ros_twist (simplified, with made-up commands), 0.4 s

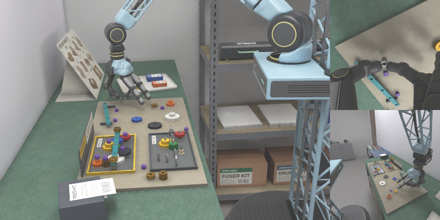R 730 -88 52, -2 1 -100, -94 33 2, 7, tips 0 -18 158, 30 116 164, 0 13 160, -30 114 165. Base. Camera 407 1512 639, 8 -92 -37, -100 -7 -3

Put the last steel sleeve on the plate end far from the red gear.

twist: {linear: {x: -0.099, y: 0.199, z: 0.084}, angular: {x: 0.00, y: 0.00, z: 0.16}}
gripper: {position: 0.000}
thumb: {thumb_x: 0.000, thumb_y: 0.000, thumb_z: 0.000}
index: {index_x: 0.000, index_y: -0.011, index_z: 0.005}
middle: {middle_x: 0.000, middle_y: 0.000, middle_z: 0.000}
ring: {ring_x: 0.000, ring_y: -0.008, ring_z: 0.007}
cmd_vel: {linear: {x: 0.000, y: 0.000}, angular: {z: 0.000}}
